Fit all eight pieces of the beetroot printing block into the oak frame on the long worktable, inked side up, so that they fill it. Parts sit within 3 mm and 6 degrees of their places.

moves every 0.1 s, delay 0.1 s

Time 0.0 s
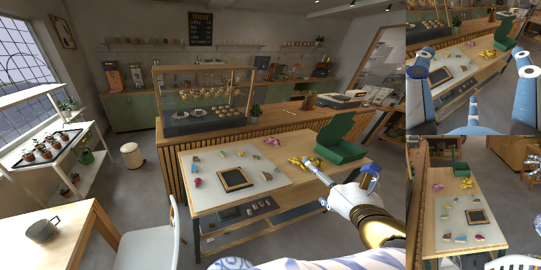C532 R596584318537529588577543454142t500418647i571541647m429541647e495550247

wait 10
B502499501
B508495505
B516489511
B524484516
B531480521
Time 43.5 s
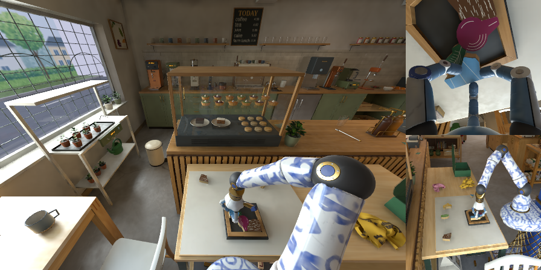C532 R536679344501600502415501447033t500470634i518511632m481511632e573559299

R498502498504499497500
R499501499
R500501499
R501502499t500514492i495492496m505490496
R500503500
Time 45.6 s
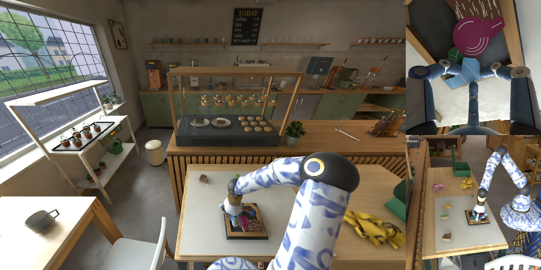C532 R537685344504600506416507446034t500469634i519510632m481511633e569559302

Rt500498502i506503500m494503500
Rt500498501i508504500m493504500
Rt500499499i506504500
R500498501t500499500i504503500m496502500
R497488506t500496505i507505507m493504506
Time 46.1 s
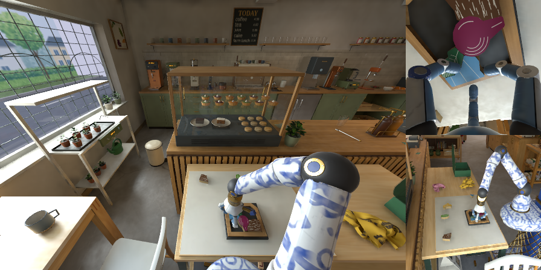C532 R537685344504600506416507446046t500466635i526515633m474515633e569559302

R492479513502501501500t500490511i509505510m491505510
R484479526509502503500t500493508i508504509
R478483538515503505500t500497503i504502505e489495500
R474490543515504507500t500498500
R473496545513504507500
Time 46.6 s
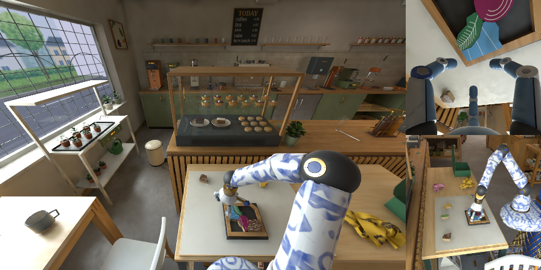C532 R529676358500598520414510450067t500459645i536520643m464521643e566557300

R472499547509504506500t500501498
R472500547504504504500t500502499
R472500548501505504500
R472500548500505503500
R473500547500504502500
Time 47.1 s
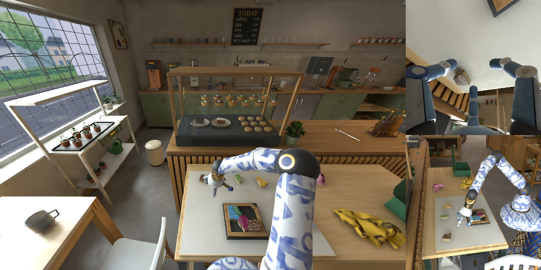C532 R514676384493595529409506458066t500459644i536520644m464521643e561565314

R474500545500504502500e485531529
R476502540500504501500e484530526
R480504534501503501500e482526521
R485507525501502501500
R490509517
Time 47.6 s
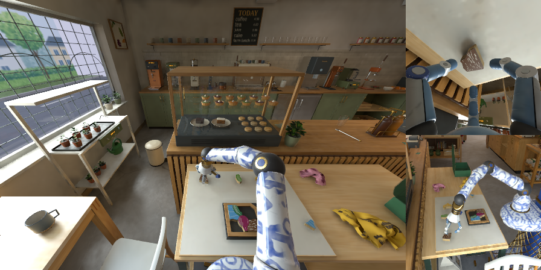C532 R501677405493596528407503464066t500459644i536520644m464521643e553581329

R495506510501501500500
hold
hold
hold
R501503501495500499500
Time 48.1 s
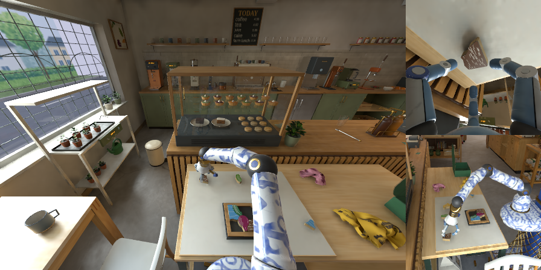C532 R499679409493596529406503465066t500459644i536520644m464521643e550586332

R501506501489501497500
R500507501487501497500
R501507501488501497500
R501507500488501496500
R500508500488500497500t500502497i497499497m502499497
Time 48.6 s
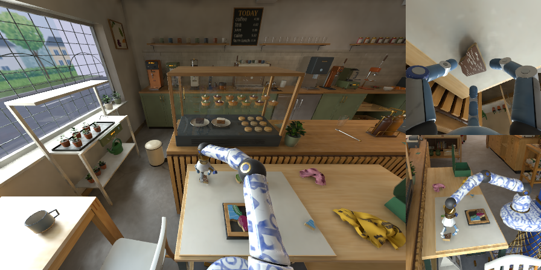C532 R500682409498600509406501466066t500459644i536520644m465521643e544595336

R500513500492500498500t500502500i497498500m503498500
R501518500t500506499i493496498m507496498
R501514500t500503497i497498495m503498495
R500507500t500502494
Rt500501494i500500495m496502501
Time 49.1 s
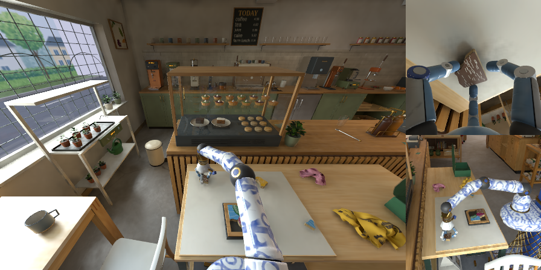C532 R500689408500600500406500466054t500464641i530517639m470517639e538605339

Rt500502496i499500496
Ri497498496
Rt500502498i496498497
Rt500502497i496498498
Rt500503498i497498499
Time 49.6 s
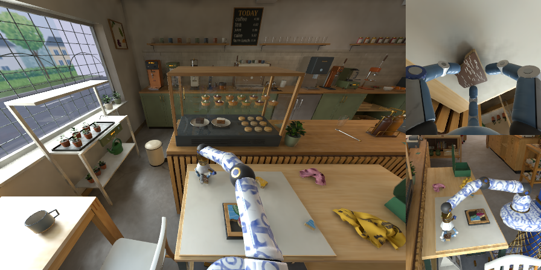C532 R500689408500600500406500466053t500467635i527515633m466520641e538605339

Ri495497500
hold
Rt500501500i495497500
Rt500502500i495497500
Ri495497500
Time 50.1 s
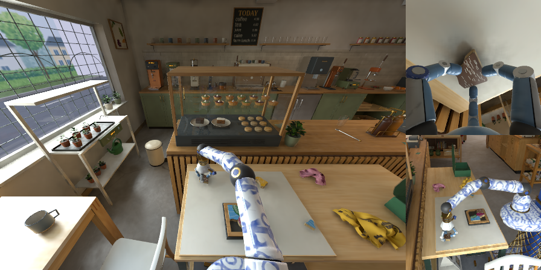C532 R500689408500600500406500466047t500469633i521512633m466520641e538605339

Rt500498501i499499499m501499500
Rt500501500i495497497m507496498
Rt500506497i491495493m514492494
Rt500509496i489494493m516491493
Rm513492495
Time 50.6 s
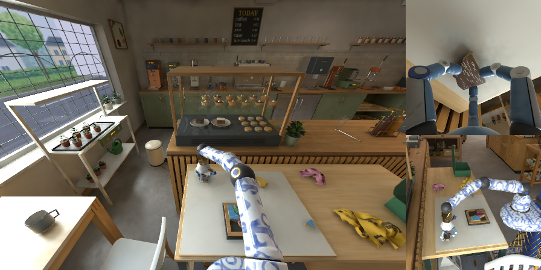C532 R500689408500600500406500466042t500469634i518510632m469518640e538605339

hold
Rm510492496
Ri491493493
R500498499t500510495m509491496
R501485497
R504472493502499501500
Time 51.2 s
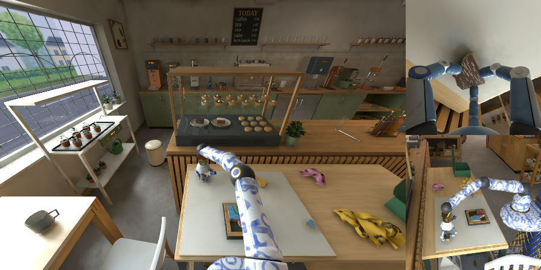C532 R500689408500600500406500466041t500468634i517510632m471518639e538604339

R510472482508498502500
R515478471513497502500e544446474
R520482462516496503500
R523488455518496503500
R525495448516495502500
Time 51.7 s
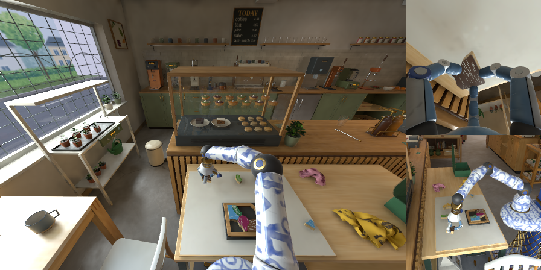C532 R506676397497598519407504462041t500468634i517510631m471517639e554580328

R526498444509495500500i492493494m509491497
R526500446502495498500
R527501447498495497500e507475465
R526500449496495497500e508481468
R526500450493495495500e509484471
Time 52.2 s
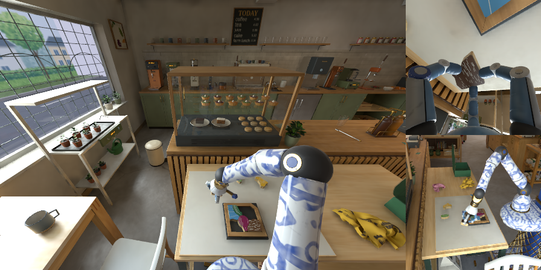C532 R520675368495594534411511455041t500468634i517510631m471517639e559556304

R526501451488496494500
R526502452481496494500
R524501455479496495500i492492494m509491496
R521502459484496497500
R517505467490497498500
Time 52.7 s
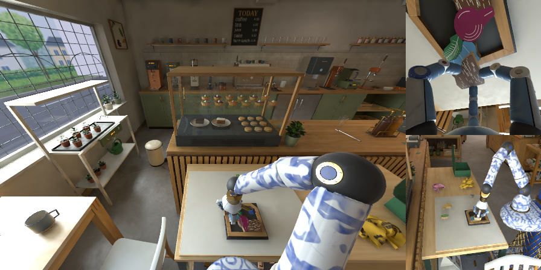C532 R534675340502599510416507446041t500468634i517510631m470517640e566552291

R511510478
R506511488e506504504
R502507495499499500500e505504504
Rt500510494i493492495m508491497
hold
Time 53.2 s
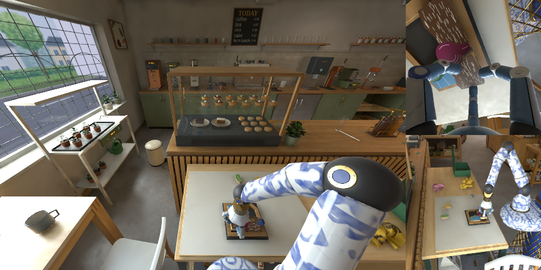C532 R539679329503600502418504443041t500468634i517509631m470517639e569552290

R500499501
hold
R499501500501499500500
R499503500502499500500
R500504500t500512494m506492497
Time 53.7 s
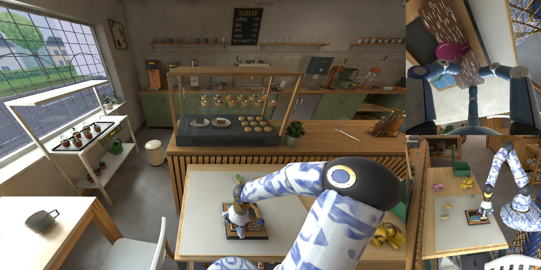C532 R539680329503600502419504442041t500467634i517509631m471516640e569552290

R500504500501500500500
R500505500
R501504501
R502504502
R503504502
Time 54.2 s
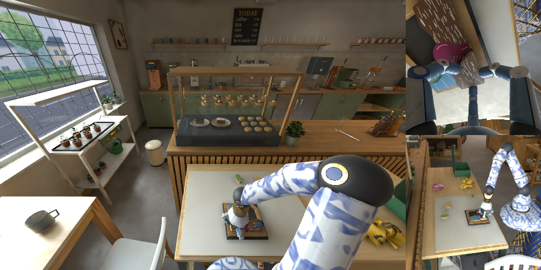C532 R539682330503600504419505442041t500467634i517509631m471516640e569553292

R502504501
R500504500i493492495m505491498
R500504500
R500504500
hold
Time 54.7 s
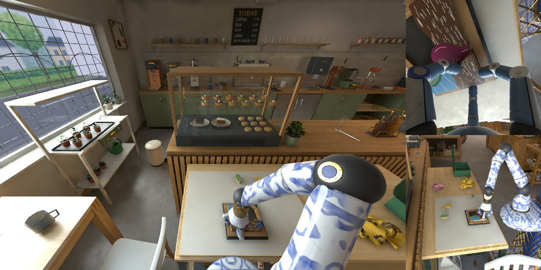C532 R540684330503600504419505442041t500467634i517509632m470516640e569554294

R500501500
hold
hold
R500499500t500511494i494493495m505494498
R500498500t500505498i497497498m502497499
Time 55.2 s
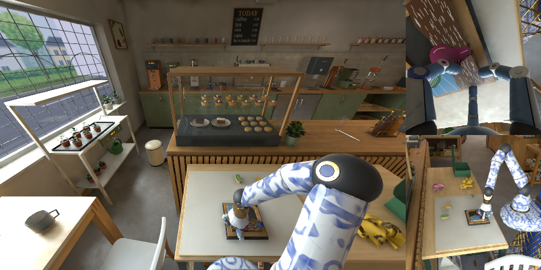C532 R540685330503600504419505442041t500467634i517509632m470516640e569555295

R500498500t500500501i500501500m500500501
Rt500499501i501501500m499500502
Rt500498503i502501500m499500503
Rt500498502i503501500m498501503
Rt500499501m498501503
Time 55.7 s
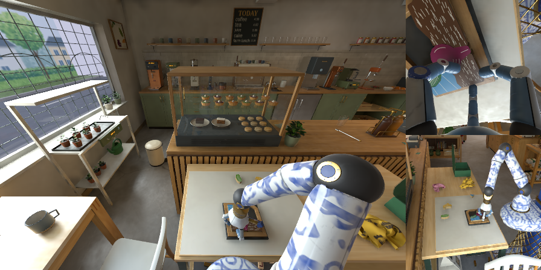C532 R540685330503600504419505442044t500466635i518509632m469517642e569554294

Ri505503501m498501501
Ri509506501m499501498
R500498502i510507505m499501498
R502490509501501500500t500499500i508506505m500501497
R505482519503503500500m501500497
R509483533509505501500m502499496
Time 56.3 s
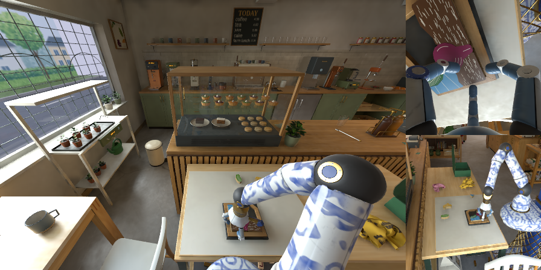C532 R540684331503600504419505442054t500465636i528516635m467519643e569554293

R512489546516506501500t500499501m502499496
R513494552517506501500
R512497553515507501500e498507514
R513499555510508501500e508515520
R514499557505508502500e514522525
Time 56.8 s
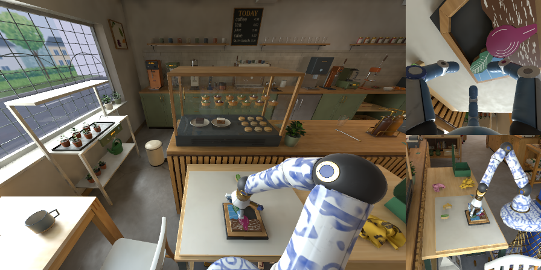C532 R546678356504596527412516455056t500464637i531518637m469518637e568554294

R515500557502508502500e516526526
R514500556501508502500
R514500556500508502500
R514500556500507501500
R512502550501506501500
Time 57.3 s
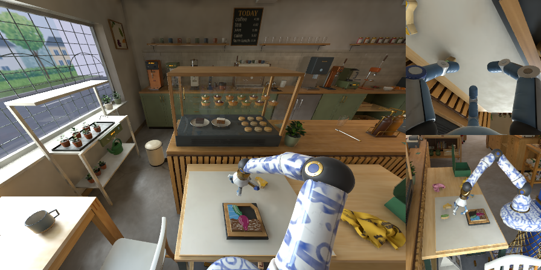C532 R554677387504596529406513469056t500464637i531518637m469518637e576569308

R510504541501505501500
R508507531501504501500
R505510522501503500500
R502507511
hold
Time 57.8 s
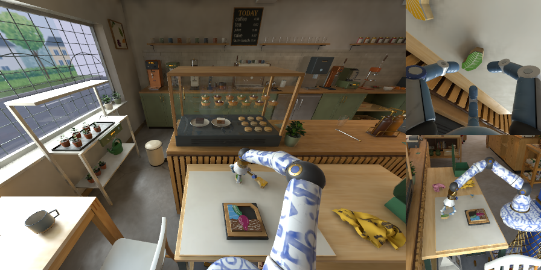C532 R559680408504596528403511477056t500464637i531518637m469518637e576583320

hold
R501503500495500501500
R501506500490500502500
R500508500487499502500
R500507500487499501500
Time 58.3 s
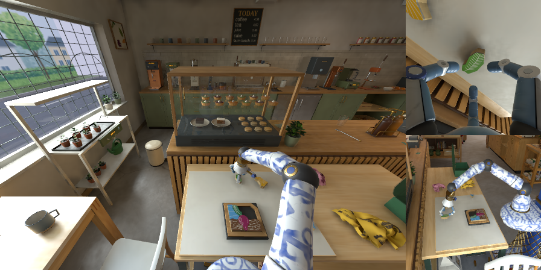C532 R560682408504597523403509477056t500464637i531518637m469518637e576587323

R500507500487499501500
R500508500488499502500
R500513500493499501500
R500517499t500502498i498499497m502499497
R500512499t500505495i496498495m504498495
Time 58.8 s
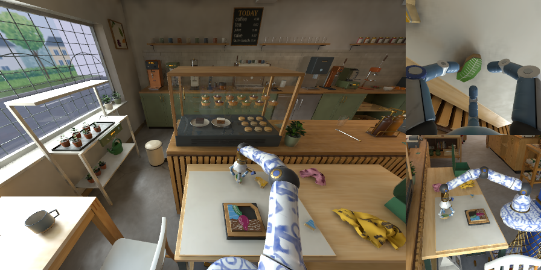C532 R560687408500600500404500473056t500464637i531518637m469518637e571600330

R500506500500500500500i496498496m504498496
Ri496498498m504498498
hold
Rt500501500i496497500m504497500
Rt500502500i495497500m504497500
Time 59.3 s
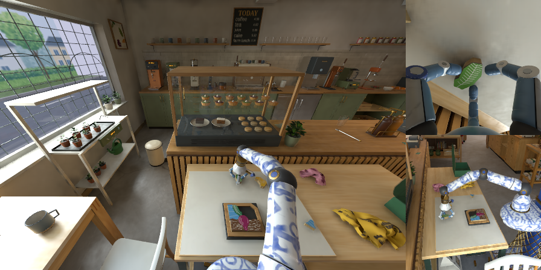C532 R560691408500600500404500473045t500469632i526515633m474515633e571602331

Rt500503500m504498500
Rt500503500i495497500m505498500
Rt500504500i495497500m505498500
Rt500502500i498499499m502499499
Rt500505498i494496496m505496496
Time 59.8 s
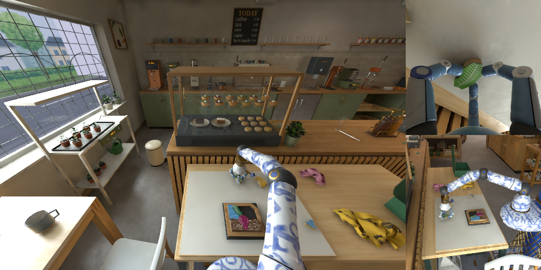C532 R560691408500600500404500473035t500471633i520512634m480512633e571602331

Rt500509496i490494493m510494493
Rt500510495i488493492m511493492
hold
Ri490492493
Ri491491493m509492494
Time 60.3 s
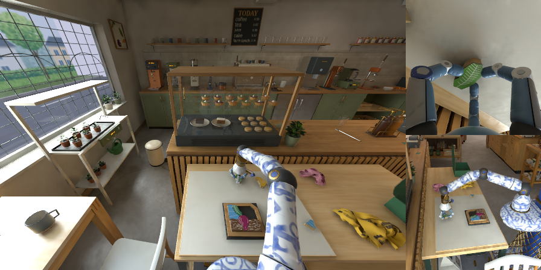C532 R560691408500600500404500473033t500472632i519513633m481513632e571602331

hold
R500498500500501500500
R500489499500505500500e502496498
R500479498501510500500e504488495
R501479494505516500500
R500483491511521500500
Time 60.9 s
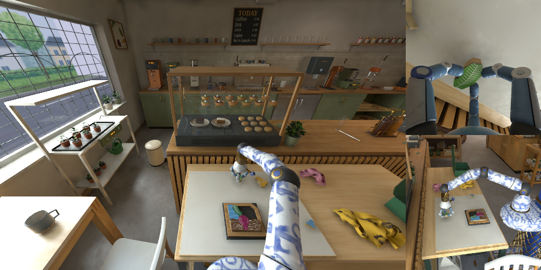C532 R560685407500600502401501484033t500472632i518513632m481513632e572600330

R500488490518521500500i492490493m508491494
R500491489522520500500
R499492487519520503500
R499492485514522506500
R500492484508525508500
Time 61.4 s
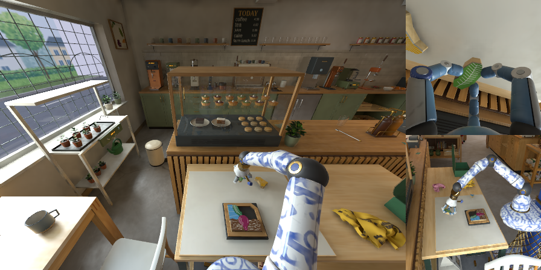C532 R560680402505594533403497524032t500472632i518512632m481512632e574577317

R500493484503527510500
R499494484501528511500
R500495484501528511500
R500496484501528511500
R500497484501528511500
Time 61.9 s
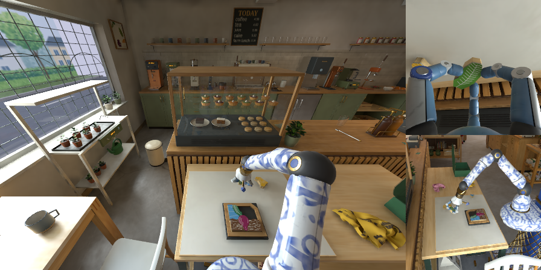C532 R560677394506593536426480564032t500472632i518512632m481512632e568565310

R500497485501528511500e493490492
R500497485501528511500i493490493m507491494e493491492
R500498485501528510500e490490493
R499499484501528510500
R499500484501528511500
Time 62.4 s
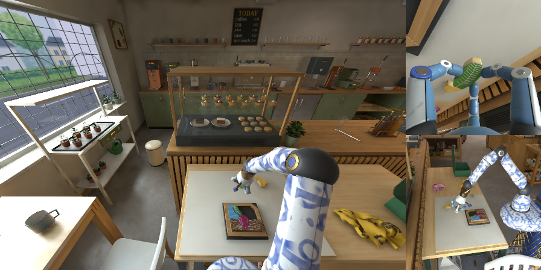C532 R559675384507594535481467593032t500472632i518512632m481512632e562559306

R500500485501528511500
R500500485501528510500t500510495i494490494m506491495
R500499484501528510500
R500500484501528510500
R500500484501528510500
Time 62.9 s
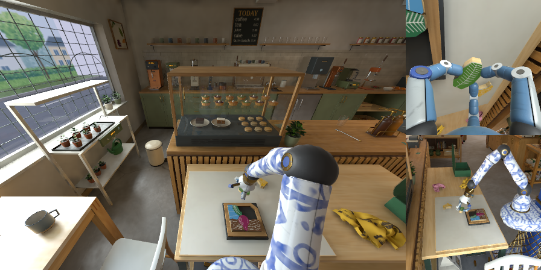C532 R560675376506594533538467586032t500471632i518512632m481512632e556554302

R500500484501528510500
R500500484501528510500
R500500484501528509500
R500500483501529509500
R500500483502529510500
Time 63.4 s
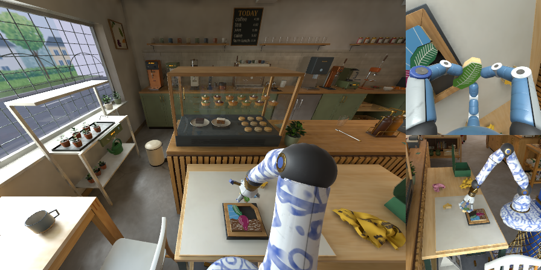C532 R560675367507595532582476552033t500471632i518512632m481512632e551551299

R500500483501528510500i495490495
R500501483497527509500
R500502484494526509500
R501504486488525508500
R501504487483523508500m505491496e504507511
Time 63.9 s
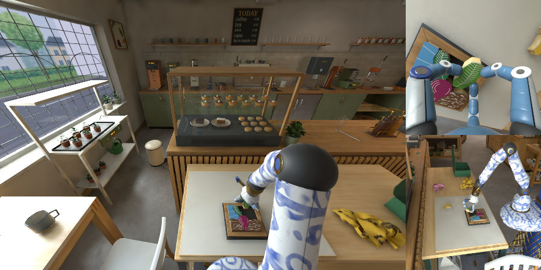C532 R560676358506597524600493503033t500471632i518512632m481512632e547549296

R500505489483520506500
R501506491486517504500
R500509494491513502500
R500511497496509501500
R501508498499505501500
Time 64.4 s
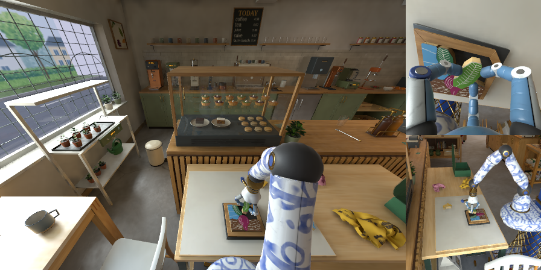C532 R559680352501600499596499471033t500471632i519511632m481512632e548553302

hold
Ri496490495m504490495
hold
hold
R501500500500501499500
R502501500499501499500
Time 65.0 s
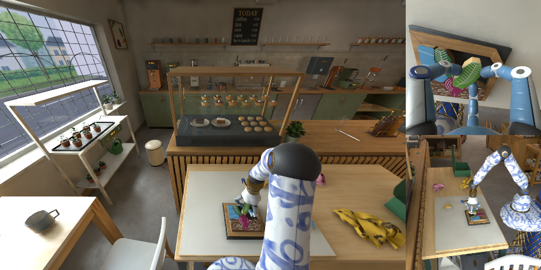C532 R559681352500600498595500469033t500471632i519511632m481511632e549554304

R501503500
R501504500
R500505499
R500505499
R500504499
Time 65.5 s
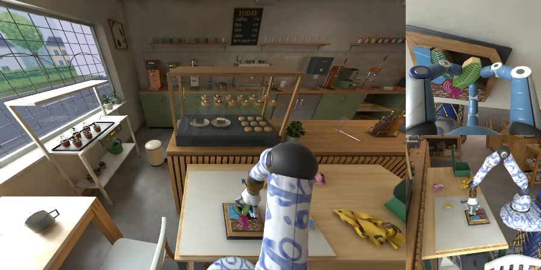C532 R560683351501600497595498468033t500471632i519511632m481511632e549555306

R500504498
R500504499
R500504500
R499504500
R499504500
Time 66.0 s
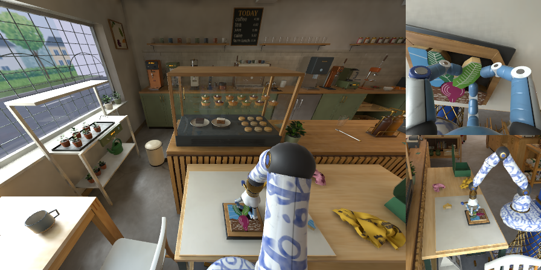C532 R560685351501600498595498468033t500471632i519511632m481511632e549556307

hold
hold
hold
Rt500506497i498495498m503495498
Rt500500499i499500500m501500500
Rt500499501i501501500m499500500
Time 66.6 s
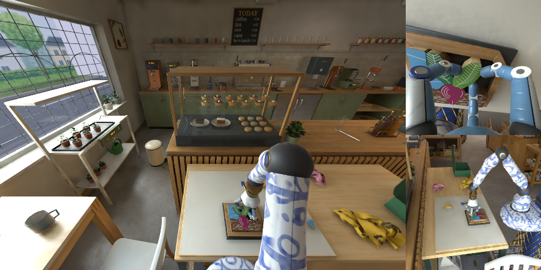C532 R560687351501600498595498468033t500471632i519511632m481511632e549556308

Rt500499503i502501500m498501500
Rt500499503i503501500m497501500
Rt500499503
Rt500498502
Rt500497502
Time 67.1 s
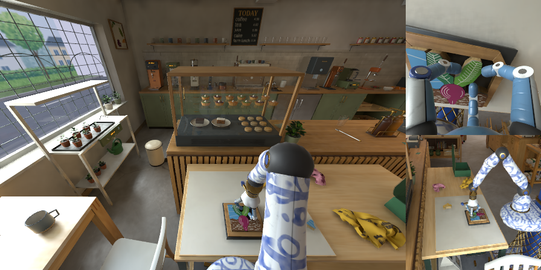C532 R560687351501600498595498468037t500469635i521512632m479512633e549556308

Rt500499500
Rt500497500
Rt500500497
Rt500498499
Rt500499498
Rt500499501
hold
Rt500500502
hold
Rt500502498
Rt500500499
Rt500501498
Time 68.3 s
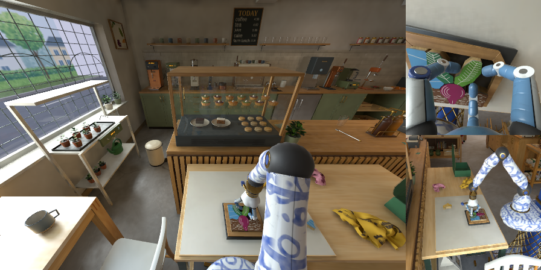C532 R560687351501600498595499468040t500467635i522513632m478512633e549556308

Rt500501500i505503500m495503500
Rt500501500
Rt500499500
Rt500500499
R504493499501502499500i499499500m501500500
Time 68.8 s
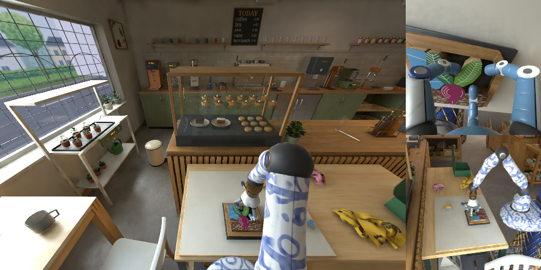C532 R560687351501600498595498468046t500468634i526515633m473515633e549556308

R510482498502504499500t500503498i496497498m505497498
R523479495506507498500t500502499i499499500m502499500
R540484491513512495500t500502499i497499499m503498499
R550492488517515493500t500505498i494497497m506497497
R553497487516517492500t500498501i500500501m499501501
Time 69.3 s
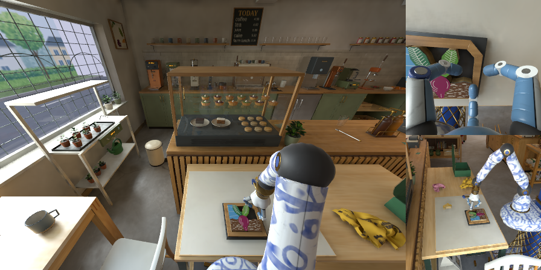C532 R573679349507599511589499454040t500470632i524514632m477513632e550551299

R555499488512519493500t500500501i503501502
R556500489507519496500i504502502m496502502
R557500489502519499500
R557500489501519501500
R557500489501519502500
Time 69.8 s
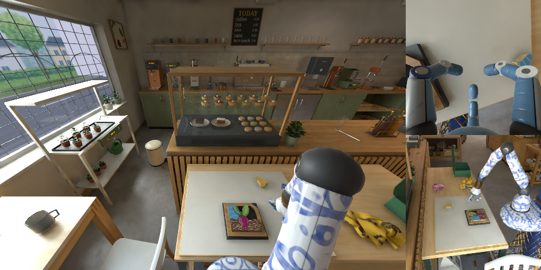C532 R604679342520596520567501426041t500471633i525514633m475514633e559551295

R555500489501518502500e528511498
R551501490502516502500e528512497
R546503491502513502500
R535506493502510501500
R524509495502507501500
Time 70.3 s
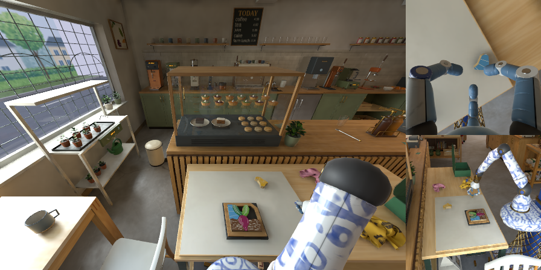C532 R629679337521596517544506411042t500471633i525514633m475514633e574557295

R514508497501504500500
R506505499
hold
hold
hold
R500503499496501506500
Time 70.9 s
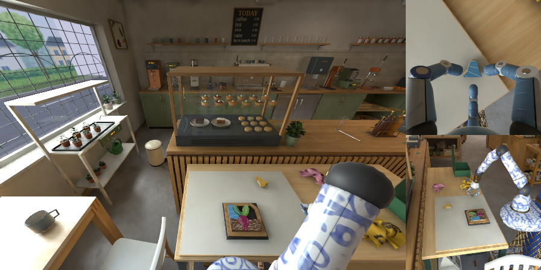C532 R637683336522596517538508408042t500471633i525514633m475514633e579561295

R501507498491502512500
R501509499489502515500
R501509499489502514500
R501509498493501508500
R500509499t500505500i498499500m503499500
